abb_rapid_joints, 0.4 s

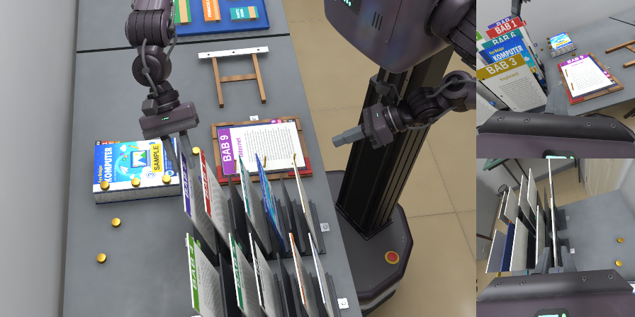R joints 82 44 -99 94 -39 14 -94, 539 -45 257, 13 66 -74, 85 -46 -26, 22. L joints -55 44 -51 130 37 2 150, 183 55 173, 75 -43 -51, -63 -69 -36, 0. Torso joints 877. Base. Camera 852 582 1252, -34 -47 -82, -81 58 0
T_ROB_R: MoveAbsJ [82.3,44.5,-99.2,93.9,-38.7,14.3,-94.3], vmax, fine, tool0;
T_ROB_R: g_MoveTo 21.6;
T_ROB_L: MoveAbsJ [-55.3,44.2,-51.2,130.3,37.3,1.6,149.6], vmax, fine, tool0;
T_ROB_L: g_MoveTo 0.0;
Set_torso [877.5];
Set_base [0.0,0.0,0.0];

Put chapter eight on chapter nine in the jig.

T_ROB_R: MoveAbsJ [82.3,44.6,-99.2,94.0,-38.8,14.4,-94.3], vmax, fine, tool0;
T_ROB_R: g_MoveTo 0.0;
Set_base [-0.1,0.1,0.0];
